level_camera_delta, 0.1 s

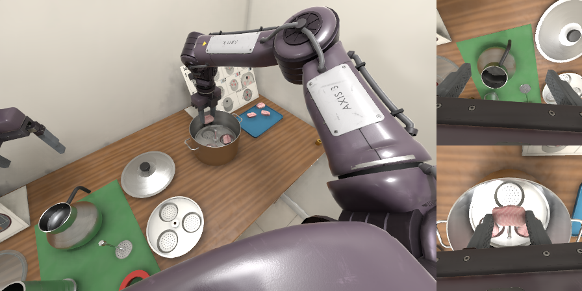R -43 470 522, 0 100 0, 72 0 69, 46. L -465 342 238, 0 100 1, 93 0 36, 110. Base. Camera 624, 0 79 62, 100 0 0

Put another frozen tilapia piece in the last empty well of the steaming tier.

R501542501500498500490 L500500500500500500500 B500500500
